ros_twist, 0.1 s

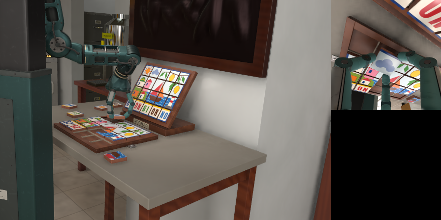R 235 -213 849, -15 0 -99, -58 -81 9, 54, tips 0 -32 152, 32 19 152, -32 18 152. Base. Camera -957 -653 1195, 95 19 -24, 21 -97 6

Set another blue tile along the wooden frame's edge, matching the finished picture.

twist: {linear: {x: 0.004, y: 0.003, z: -0.031}, angular: {x: 0.00, y: 0.00, z: 0.00}}
gripper: {position: 0.040}
thumb: {thumb_x: 0.000, thumb_y: 0.000, thumb_z: 0.000}
index: {index_x: 0.000, index_y: 0.000, index_z: 0.000}
middle: {middle_x: 0.000, middle_y: 0.000, middle_z: 0.000}
cmd_vel: {linear: {x: 0.000, y: 0.000}, angular: {z: 0.00}}
